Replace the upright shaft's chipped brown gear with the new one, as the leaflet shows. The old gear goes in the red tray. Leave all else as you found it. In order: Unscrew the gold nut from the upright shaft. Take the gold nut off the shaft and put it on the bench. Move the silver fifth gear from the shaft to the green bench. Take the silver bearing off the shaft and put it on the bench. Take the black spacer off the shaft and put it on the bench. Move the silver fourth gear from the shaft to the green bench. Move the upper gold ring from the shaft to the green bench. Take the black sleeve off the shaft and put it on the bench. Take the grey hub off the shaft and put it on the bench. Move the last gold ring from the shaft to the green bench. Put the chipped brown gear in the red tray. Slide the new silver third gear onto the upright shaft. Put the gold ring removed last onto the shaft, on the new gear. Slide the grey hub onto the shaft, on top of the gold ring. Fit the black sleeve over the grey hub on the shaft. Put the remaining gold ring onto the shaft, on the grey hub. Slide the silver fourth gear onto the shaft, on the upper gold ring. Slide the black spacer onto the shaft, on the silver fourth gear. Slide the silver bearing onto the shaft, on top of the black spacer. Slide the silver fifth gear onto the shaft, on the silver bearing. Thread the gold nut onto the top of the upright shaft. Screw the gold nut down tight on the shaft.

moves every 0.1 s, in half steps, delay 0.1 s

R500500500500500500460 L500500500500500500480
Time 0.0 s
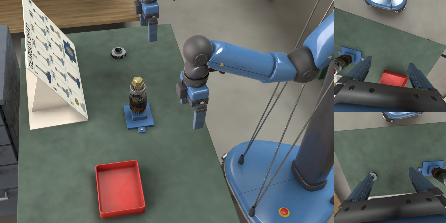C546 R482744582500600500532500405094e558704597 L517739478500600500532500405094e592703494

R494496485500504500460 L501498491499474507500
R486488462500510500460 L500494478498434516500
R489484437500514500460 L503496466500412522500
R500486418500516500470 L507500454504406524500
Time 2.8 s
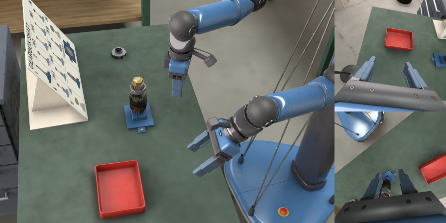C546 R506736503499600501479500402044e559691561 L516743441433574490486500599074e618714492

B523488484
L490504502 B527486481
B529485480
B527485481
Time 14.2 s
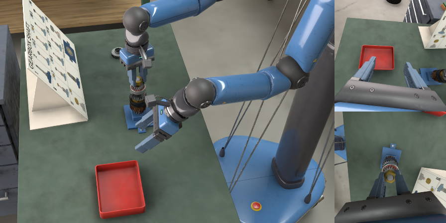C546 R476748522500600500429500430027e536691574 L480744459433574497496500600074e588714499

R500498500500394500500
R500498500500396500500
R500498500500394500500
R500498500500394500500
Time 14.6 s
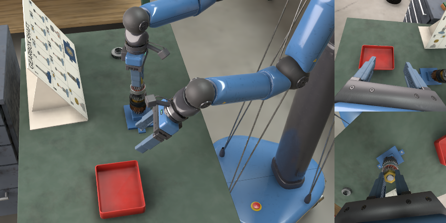C546 R476748522500600500502500400027e536691574 L480744459433574497496500600074e588714499

R500498500500396500500
R500498500500396500500
R500498500500394500500
R500498500500394500500
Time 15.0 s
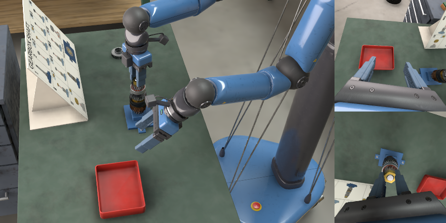C546 R476748522500600500573500432027e536691574 L480744459433574497496500600074e588714499

R500498500500396500500
R500498500500396500500
R500498500500394500500
R500498500500394500500
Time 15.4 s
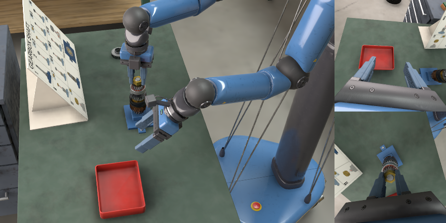C546 R476748522500600500600500506027e536691574 L480744459433574497496500600074e588714499

R500498500500396500500
R500498500500394500500
R500498500500394500500
R500498500500396500500
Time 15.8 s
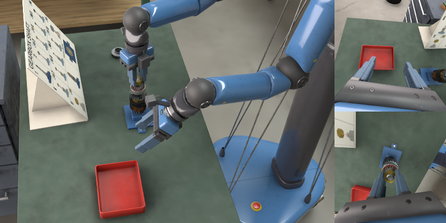C546 R476748522500600500572500569027e536691574 L480744459433574497496500600074e588714499

R500498500500396500500
R500498500500394500500
R500498500500394500500
R500498500500402500514
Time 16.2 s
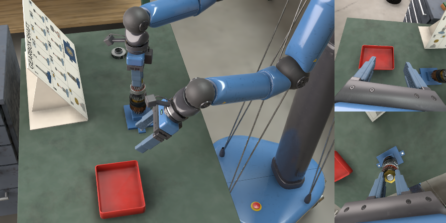C546 R476748522500600500490500600027e537691574 L480744459433574497496500600074e588714499

R500498500500440500500
R500498500500480500500
hold
R500500500500508500500
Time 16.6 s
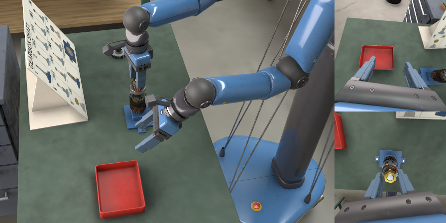C546 R476747522500600500455500589041e536691574 L480744459433574497496500600074e588714499

R500500500500544500500
R501500502500584500500
R503500501500602500500
R502500499500604500500
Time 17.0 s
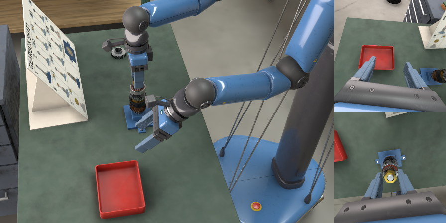C546 R476747522500600500496500600041e537691574 L480744459433574497496500600074e588714499

R500500500500606500500
R500500500500606500500
R500500500500604500500
R500498500500604500500
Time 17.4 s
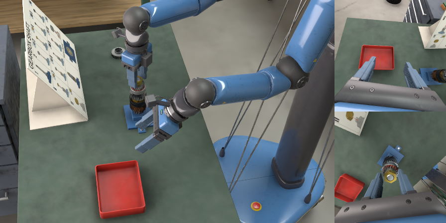C546 R476748522500600500570500572041e536691574 L480744459433574497496500600074e588714499

R500498500500604500500
R501498502500606500500
R501500502500606500500
R500500500500606500500
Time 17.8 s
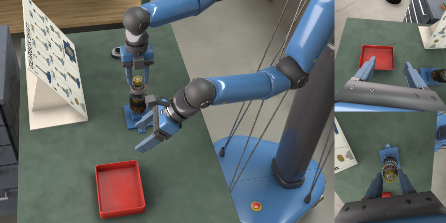C546 R476747522500600500600500499041e536691574 L480744459433574497496500600074e588714499

R500500500500604500500
R502498499500604500500
R502500499500606500500
R500500500500604500500
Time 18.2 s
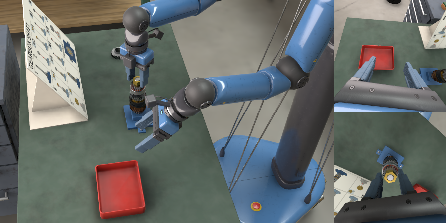C546 R476747521500600500569500427041e536691574 L480744459433574497496500600074e588714499

R500498500500604500500
R501498502498606501500
R501500502498604501500
R500500500500604500500
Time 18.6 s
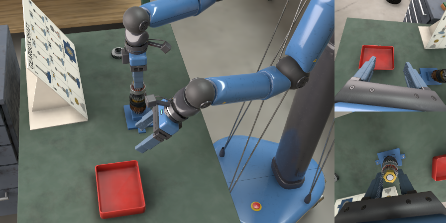C546 R476747522500600500495500400041e537691574 L480744459433574497496500600074e588714499

R500500500500606500500
R500500500500604500500
R500500500500604500500
R500498500500606500500
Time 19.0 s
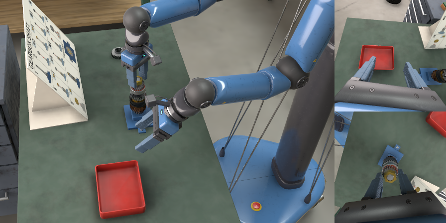C546 R476748522500600500425500434041e536691574 L480744459433574497496500600074e588714499

R502498499500606500500
R500498500500598500500
R500500500498560501500
R501500502498520501500
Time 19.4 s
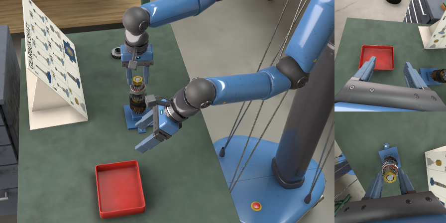C546 R476747521500600500400500502041e536691574 L480744459433574497496500600074e588714499

hold
R500498500500500500476
hold
hold
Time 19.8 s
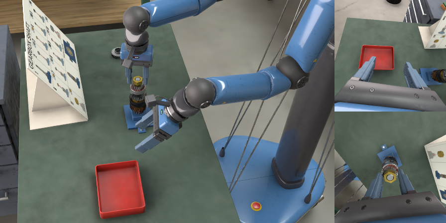C546 R476747522500600500400500506041e537691574 L480744459433574497496500600074e588714499

hold
R500500500
R500500500
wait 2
R500500500500454500500
